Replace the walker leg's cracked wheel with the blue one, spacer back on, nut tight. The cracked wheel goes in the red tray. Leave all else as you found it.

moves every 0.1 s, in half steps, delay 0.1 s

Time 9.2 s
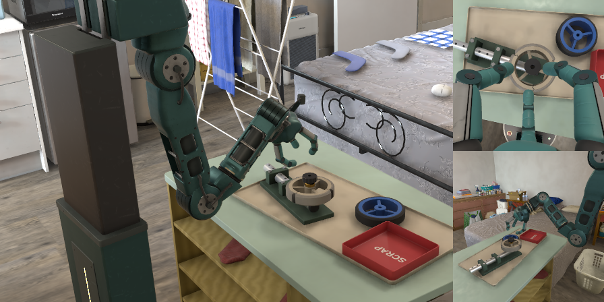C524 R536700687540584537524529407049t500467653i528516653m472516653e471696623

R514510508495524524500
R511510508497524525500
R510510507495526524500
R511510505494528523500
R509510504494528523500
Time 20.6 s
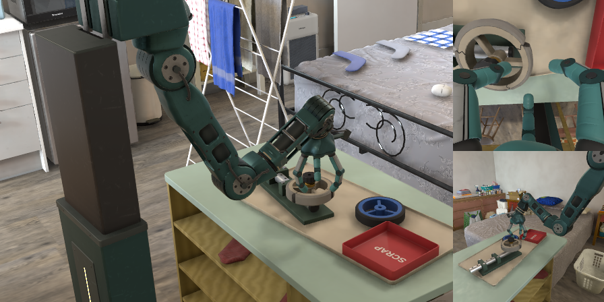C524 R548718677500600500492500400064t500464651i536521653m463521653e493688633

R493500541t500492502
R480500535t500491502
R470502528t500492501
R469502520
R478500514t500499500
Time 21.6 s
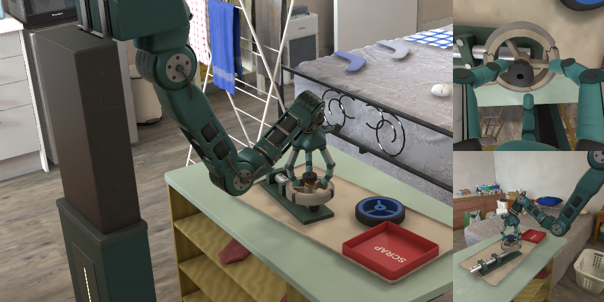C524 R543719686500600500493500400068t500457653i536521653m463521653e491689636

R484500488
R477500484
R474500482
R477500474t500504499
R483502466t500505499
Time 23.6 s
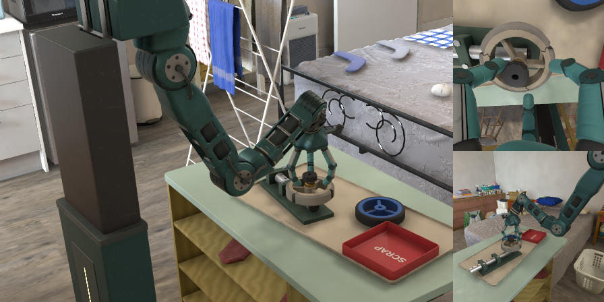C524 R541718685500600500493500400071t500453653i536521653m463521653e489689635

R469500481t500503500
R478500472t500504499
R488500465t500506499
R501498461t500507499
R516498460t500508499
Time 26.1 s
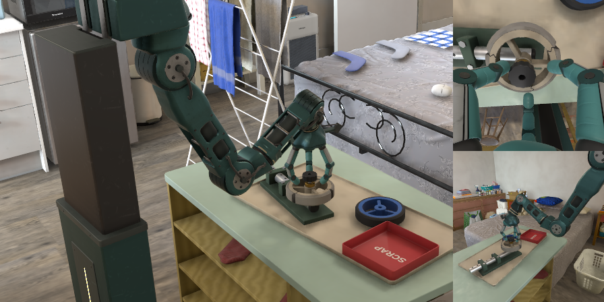C524 R543719688500600500489500401059t500464652i533519653m467519653e490688637

R502502511500524500500t500503500i496497500m504497500
R500500510500528500500i496498500m504497500
R499500504500528500500t500505499i494496498m506496498
R499500502500526500500t500501500i498499500m502499500
R500500500500532500500t500504499i494497498m506497498
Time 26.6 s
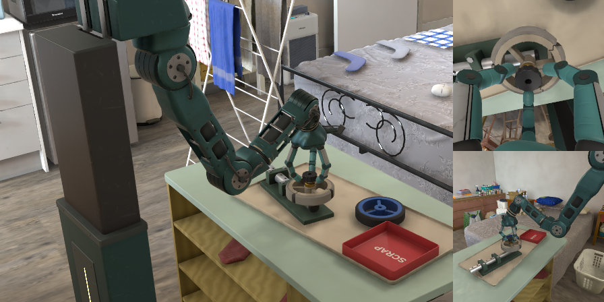C524 R543719690500600500466500406045t500469652i527515652m473515652e489689638

R500500500500540500500t500501501i499500501m501500501
R500500500501540498500t500503501i497498501m503498501
R498500499501532498500t500503501i498499501m502499501
R500500500498520499500t500505500i496498500m504498500
R500500500498504499500t500501500i499500500m501500500
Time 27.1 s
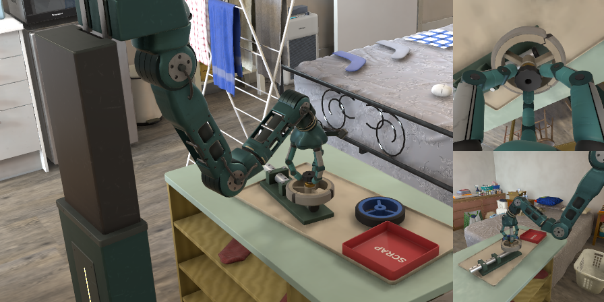C524 R543719690500600500439500421038t500473653i523513652m476514652e486690638

R500500500500478500500t500509497i490494496m510494496
R500500500500450500500t500516493i480488490m520488490
R500498500499420502500t500522489i474485485m526485485
R500496500499402502500t500520490m524486486
R500496500502394501500i476486486
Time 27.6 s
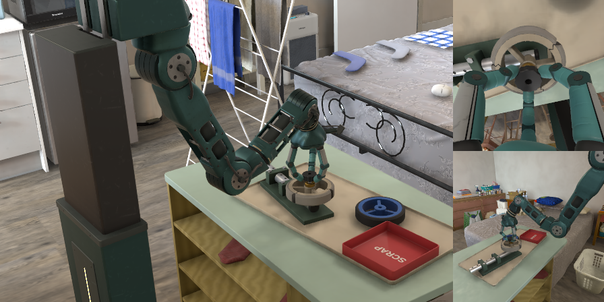C524 R543719690500600499488499401033t500475652i521512652m479512652e491688638

R500498500502398501500m524486486
R502498501502418501500t500520491i475486486
R502498501500444500500
R500498500500472500500
hold
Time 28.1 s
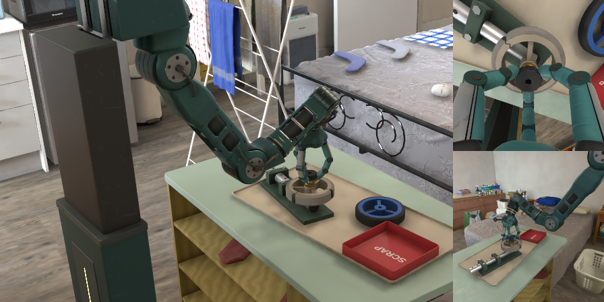C524 R543718690500600500550500413033t500475652i521512652m479512652e499683641

hold
R500500500500500500500
hold
R500498500
R498486499
R495476494500502500500
R473474479500508500500
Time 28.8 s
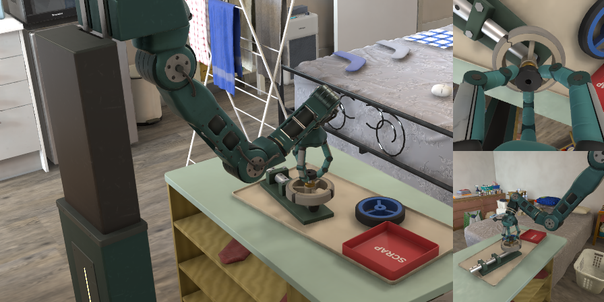C524 R543716690500600500550500413033t500475652i521512652m479512652e499683642

R449478461500514500500
R428486446500522500500
R416498438499526502500
R418516439499518502500
R426534445
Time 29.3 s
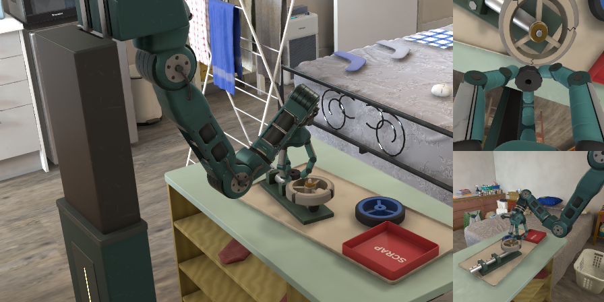C524 R526713677500600500535500406033t500475652i521512652m479512652e483692631

R444564458500498500500
R462590471500496500500
R478604482499500502500
R487600491499506502500
R493580495500506500500
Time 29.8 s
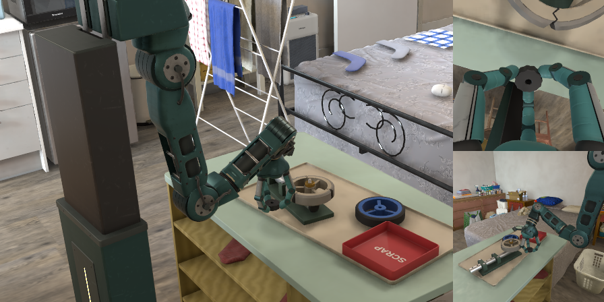C524 R515734669499600500534500406033t500475652i521512652m479512652e465696620

R497558498500504497500
R498538499
R498526499500502500500t500515494i481489490m519489491
R500514500t500505498i493496497m507496497
Rt500499500i501500500m499500500
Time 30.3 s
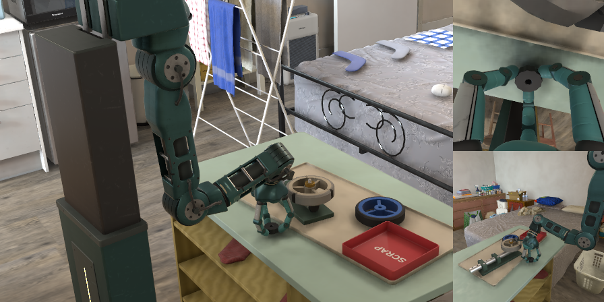C524 R514747668500600500531500405033t500475652i522512652m478512652e463696619

Rt500499500
R500500500t500499500i501501500m499501500
Rt500498500i502501500m498501500
R500500500t500495500i504502500m496502500
Rt500495500i504503500m496502500
Rt500497500
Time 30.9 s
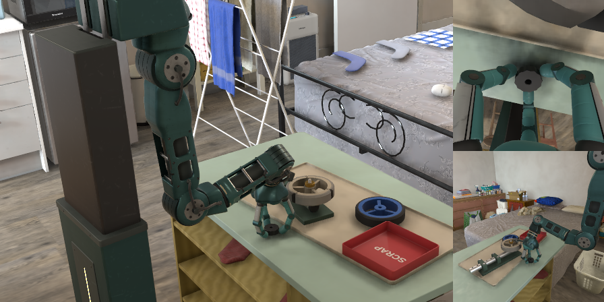C524 R514747668500600500531500405043t500470652i526515652m474515652e463696619

R500496500
R500482500
R502464501
R502436501
R505414503
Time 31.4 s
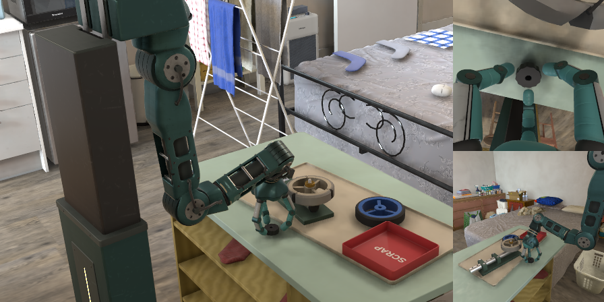C524 R514741668500600500531500405048t500468652i528516652m472516652e464696619

R511404508
R520404517t500502500i498499500m502499500
R536420528i497498499m503498499
R554440541t500509497i489493496m511494496
R569468551t500501500i500500501m500500501
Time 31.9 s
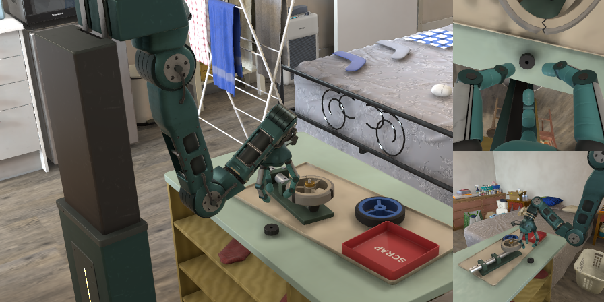C524 R520718673500600500531500405043t500470652i526515651m475515651e479694628

R579490558500498500500t500507498i493496498m507496498
R580500559t500497502i504502502m496502502
R576502556
R556508542
R534512524t500499500
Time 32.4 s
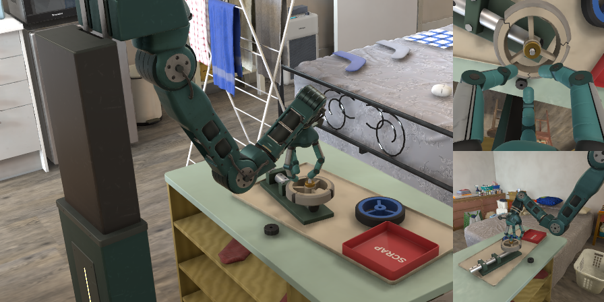C524 R540715688500600499532499405040t500471653i524514652m476514652e496685640

R515510510
hold
hold
hold
R500516500
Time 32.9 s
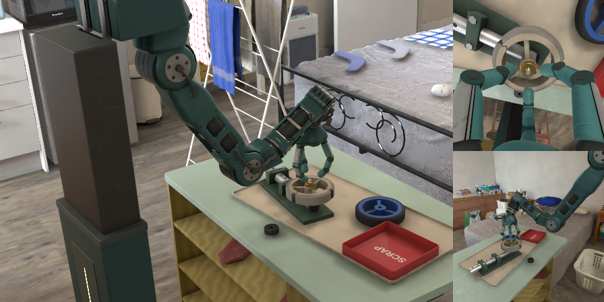C524 R543717690500600500532500405041t500471652i525514652m475514652e497685640

R500530500
R500540500
R500538500t500502500i498499500m502499500
R500534500t500508500i493496500m507496500
R500524500t500504500i498499500m502499500
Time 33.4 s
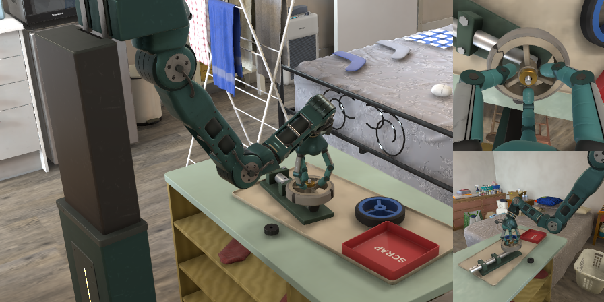C524 R543725690500600500532500405039t500472652i524514652m476514652e495686639

R500512500t500506498i492495497m508495497
Rt500513494i483490491m517490491
Rt500518492i477487488m523487488
Ri479488489
hold
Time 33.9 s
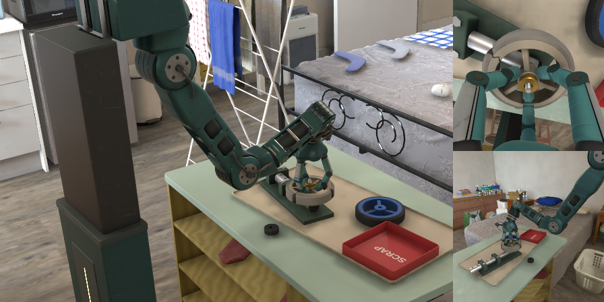C524 R543728690500600500532500405026t500479651i518511651m481511651e494686639

Rt500517492i479488488m521488488
Rm522487487
R500490500t500518492i478487487
R500476500t500518491m523487486
R500458500i477487486m523486486
R501444498500502500500t500519491
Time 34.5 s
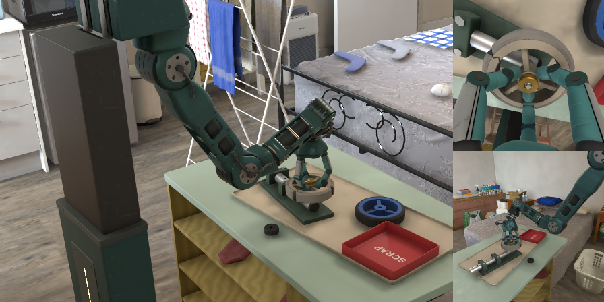C524 R543723690500600500532500405026t500479651i518510651m482511651e495686639

R505436493500504500500
R512438484500504500500
R529456459500510500500
R546478435500514500500
R558492418500518500500
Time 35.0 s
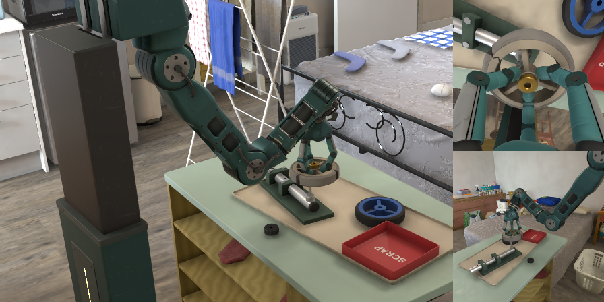C524 R549711682500600500525500403026t500479651i518510651m482511651e500684638

R564496410500522500500
R565500409500526500500
R564500410500528500500
R564498410500528500500
R565498409498528499500
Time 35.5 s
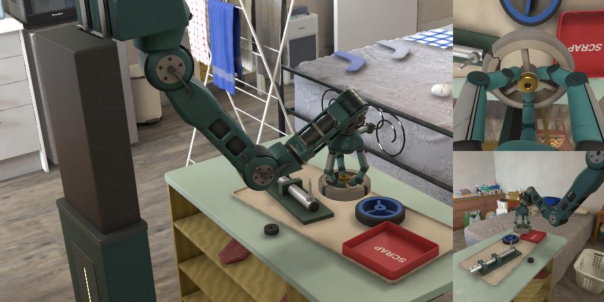C524 R566711658500600501501501400026t500479651i518510651m482511651e508681627

R565504409498528499500
R562512412500528500500
R558530418500526500500
R551550428498524499500
R534568448498520499500
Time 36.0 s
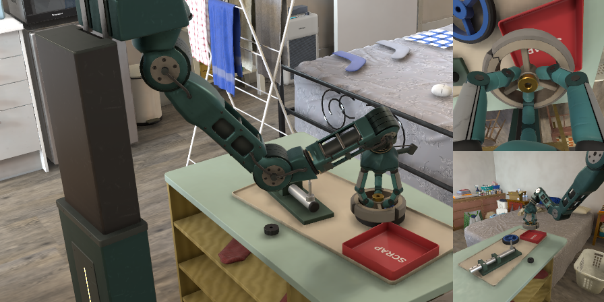C524 R582718635499600501477500403026t500479651i518510651m482511651e514677617

R521570471498516499500i477486486m524485486
R508558489498512499500
R502538497
R500518500500502497500i477486486m523485485
hold
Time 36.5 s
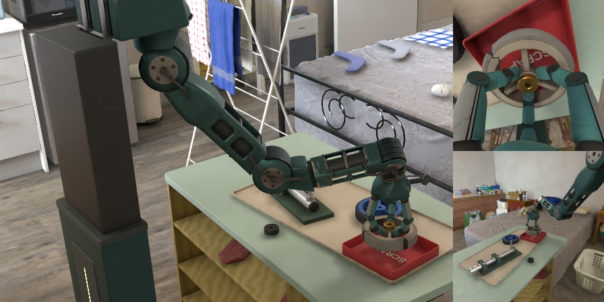C524 R585731631500600500468500405026t500479651i518510651m482511652e513678616

hold
hold
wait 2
R500514500
R504530498i477486486m523485485
R504540498i477486486m523485485
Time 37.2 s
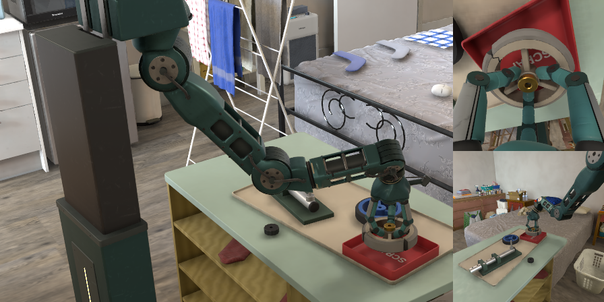C524 R585733631500600500468500405026t500479651i518510651m482511651e513678616

R503538500i477486486m523485485
R500532500i477486486m523485485
R500524500t500514493i482489490m518488489
Rt500505498i494496497m506496497
Rt500499500i501500500m499500500
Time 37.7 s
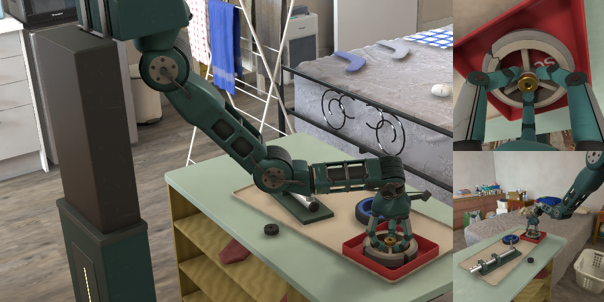C524 R586742631500600500468500405026t500479651i518511651m481511651e514677616

Rt500499500
Rt500499500i501501500m499501500
Rt500498500i501501500m498501500
Rt500496500i503502500m497502500
hold
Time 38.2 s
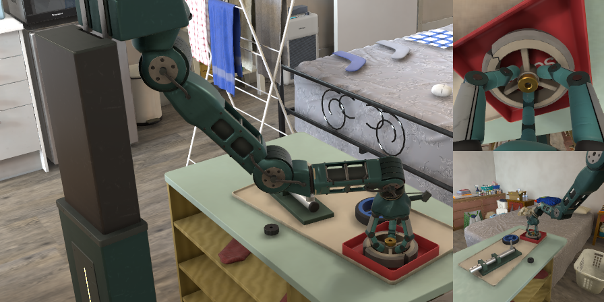C524 R586742631500600500468500405032t500476652i521512652m479512652e514677616

R500496500m498501500
R500480500t500499500i502501500m498501500
R500462503t500499501i502501501
R501448516500506500500m499501501
R501444533500514500500
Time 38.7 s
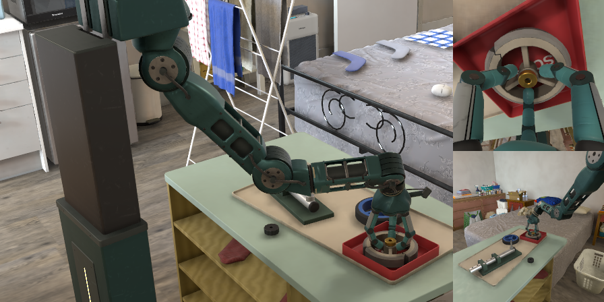C524 R586736631500600500467500405039t500472652i524514652m476514652e513678616

R504460564500524500500t500499500
R507482591500532500500
R507496601500536500500
R508498596500538500500
R507500593500538500500
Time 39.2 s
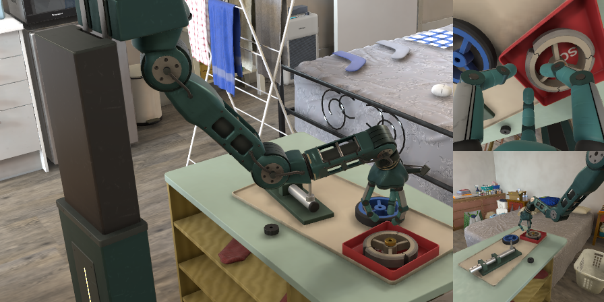C524 R587729651500600500444500417041t500471653i525514652m475514653e512678627

R507500593500536500500
R508504596501536498500
R506508595501532498500
R504518571501524498500
R502522543500516500500
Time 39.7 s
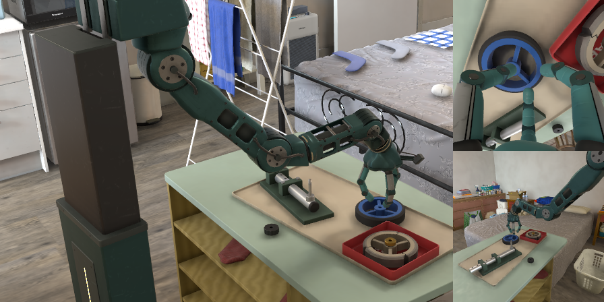C524 R589731676500600500421500439041t500471653i525514652m475514653e514673640

R500516517
hold
hold
R500500500
hold
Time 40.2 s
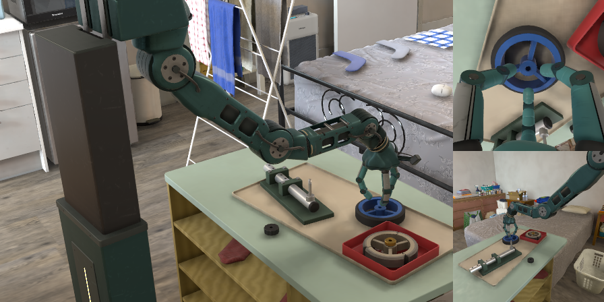C524 R589733679500600500418500443041t500471653i525514652m475514653e515672642

hold
R500514500500502500500
R502526501501504498500
R502532501
R500532500t500503500i498499500m503498500
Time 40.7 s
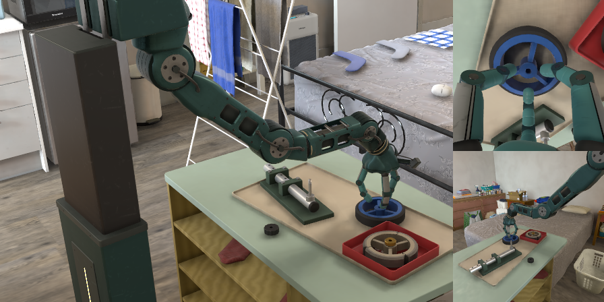C524 R589737680500600500417500444041t500471653i525514652m475514653e515671642

R500528500t500509500i493496500m505497500
R500522500t500505500m505497500
R500512500t500506500m505497500
Rt500505500i500500499m505497500
Rt500507497i491495496m508495496
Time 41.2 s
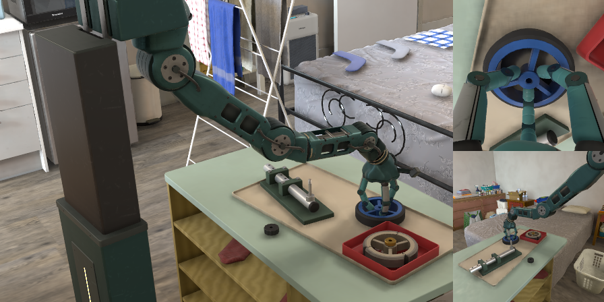C524 R590743680501600500417501444029t500478653i520511653m480511653e516670643

Rt500514493i481489490m518490490
Rt500517491i477487488m521488487
Rt500514493i481489490m517490490
R500498500t500514493m518490490
R500486500
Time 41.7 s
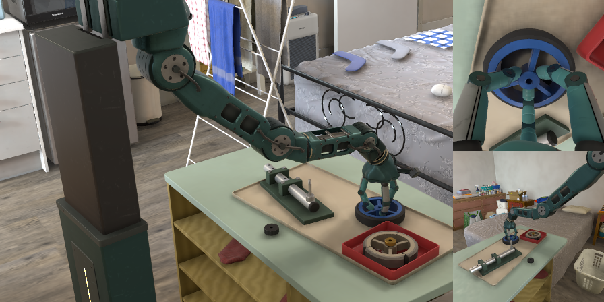C524 R589743680500600500417500444026t500480652i519511652m482511652e516671643

R500468500
R499440502500498500500t500515493i480488489m519489489
R496416502500494500500t500514493i481489490m518490490
R488400504500488500500t500516492i479488488m521488488
R472402505499482502500t500518491i476486486m523487486
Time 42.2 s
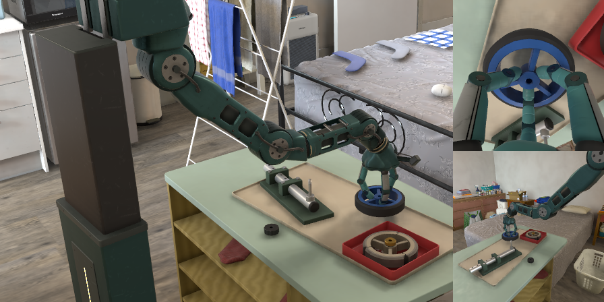C524 R589729680501600500419501442026t500480652i519511652m482511652e514673642

R451414510499480502500t500520490i474485484m525486484
R432430516500478500500
R413454519500478503500m525486484
R402476521500478503500m525486484
R398490523499478502500
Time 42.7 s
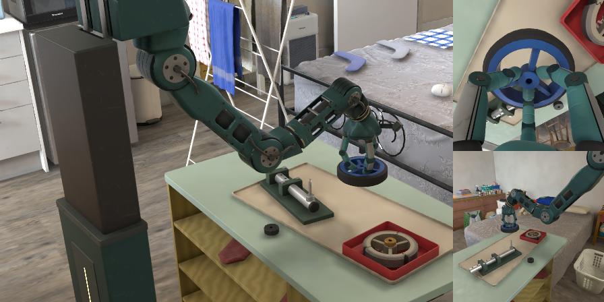C524 R572711683500600500431501428025t500480652i518511652m482510652e504680642

R398498523499478502500
R401502523499480502500
R407506520500482503500
R432510516502488501500
R459514510500494500500
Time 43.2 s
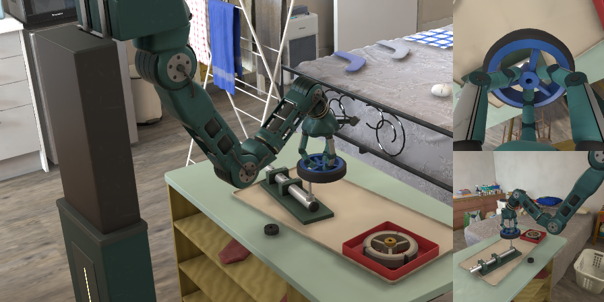C524 R546711689500600500445500416025t500480652i518511652m482510652e490688640

R482510504
R494504501500498503500
hold
hold
R500508500
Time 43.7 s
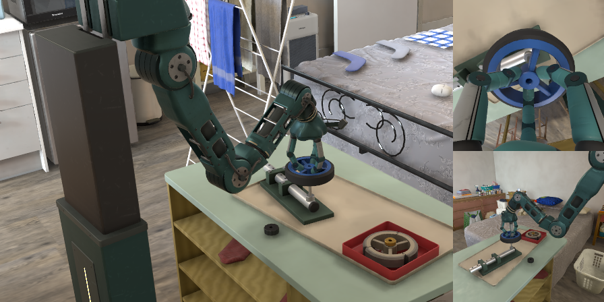C524 R543713690500600500447500415025t500480652i518511652m482510652e489688639

R500516500
R500520500
R500520500
R500528500
R500534500
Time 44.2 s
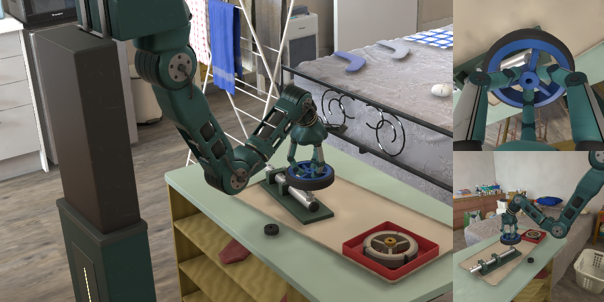C524 R543718690500600500447500415025t500480652i518511652m482510652e487689638

R498538499
R498536499
R500530500
R500522500t500515493i480488489m520489489
Rt500505498i493496497m507496497
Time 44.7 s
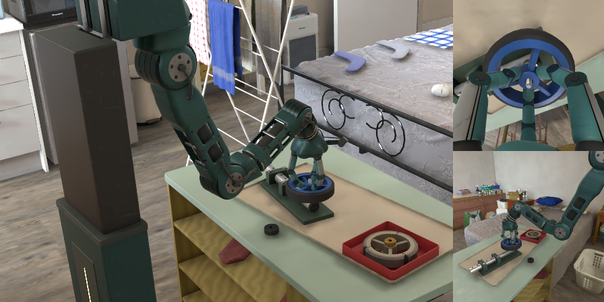C524 R543727690499600500447500415025t500480652i518511652m482510652e484691636

Rt500499500i501500500m499500500
R500500500498500499500t500499500
Rt500499500i501501500m499501500
Rt500498500i502501500m499501500
Rt500494500i505503500m495503500
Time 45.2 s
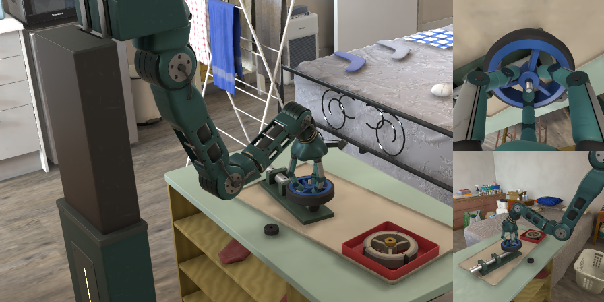C524 R543728690500600500447500415030t500477652i521512652m480512653e484691636

hold
hold
R500482500
R501462498
R503444495500498500500
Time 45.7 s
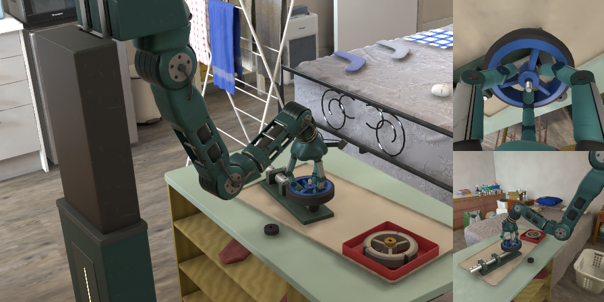C524 R543725690500600500447500415041t500472652i525515652m475514653e485690637

R509440487
R527454462500496500500
R545474436500494500500
R557490420500494500500
R562496416500492500500
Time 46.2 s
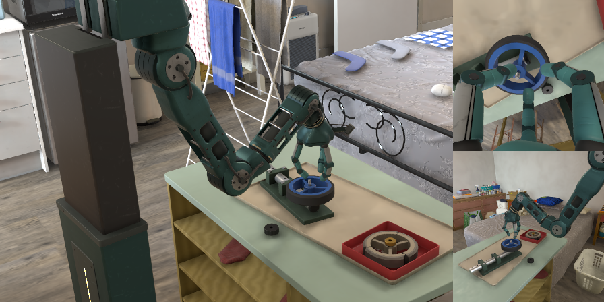C524 R550714680501600500450500413041t500472652i525515652m475514653e492688635

R563500415499492502500
R561500413499492502500
R561500413500490500500
R561500413500490500500
R563502415500490500500
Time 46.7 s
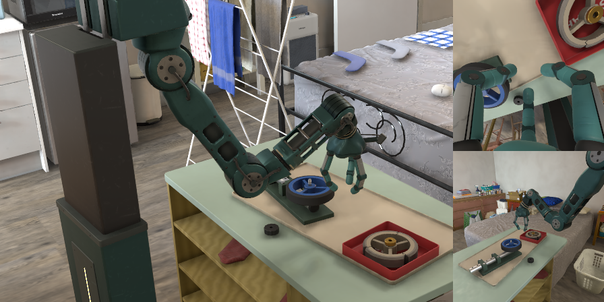C524 R567714657500600500457500410041t500472652i525515652m475514653e503685626

R563506415498490499500
R559518417498492499500
R555532422500492500500
R544556438500492500500
R532570454498494499500
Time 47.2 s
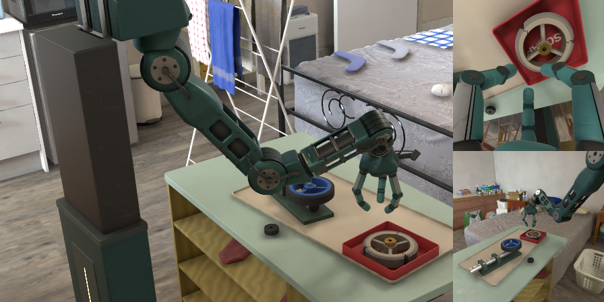C524 R582719635500600500465500406041t500472652i525515652m475514653e513678617

R517564476498496499500
R507546493
R500524500501498498500
hold
R500500500
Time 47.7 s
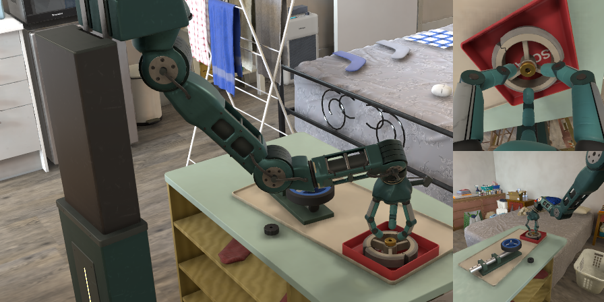C524 R586732631500600500468500405041t500472652i525515652m475514653e514677615

hold
R500500500
R500502500
R499510502
R500520503
R500524503
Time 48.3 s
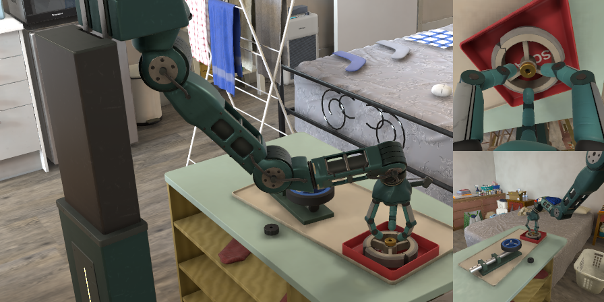C524 R586733631500600500468500405041t500472652i525515652m475514653e514677616

R500524500t500503500i498499500m503498500
R500520500t500508500i493496500m508496500
R500516500t500512500i490494500m511494500
R500510500t500503500i497498500m502499499
Rt500504498i494497497m506496497
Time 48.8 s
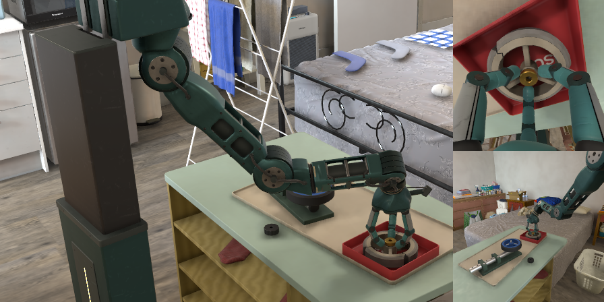C524 R586739631500600500468500405025t500480653i519511653m482510653e514677616

Rt500507496i490494495m511494494
Rt500511495i487493493m514492493
Ri488493494
Rt500509496
R500498500
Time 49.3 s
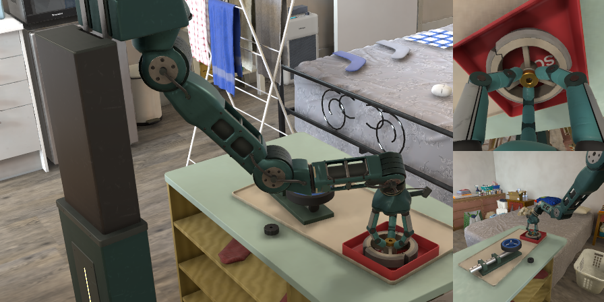C524 R586739631500600500468500405022t500481651i517510651m483510652e514677616

R500486500
R500468500
R495440507498502499500
R488416516
R475412536500502500500
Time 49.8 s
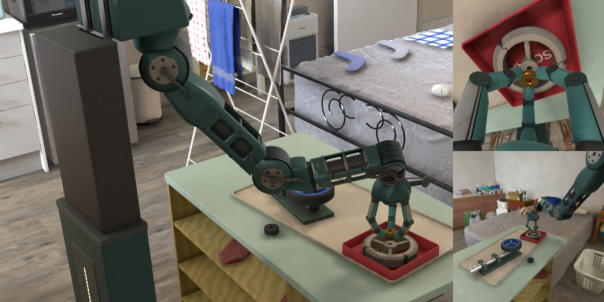C524 R585727632501600500467500405022t500481651i517510651m483510652e513678617

R461424556502504501500
R446448572
R438470584499504502500
R435488591499504502500
R435498591
